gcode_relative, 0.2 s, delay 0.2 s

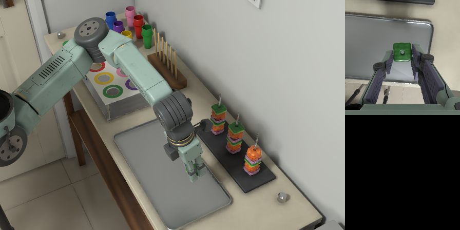R 687 -155 116, 23 6 -97, 27 -96 0, 34. Base. Camera 421 -857 1049, 21 68 -70, 95 -30 -1

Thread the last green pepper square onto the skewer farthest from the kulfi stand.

G91 G1 X41.8 Y1.3 Z24.5 A0.3 B-0.1 C-1.1 S31.4
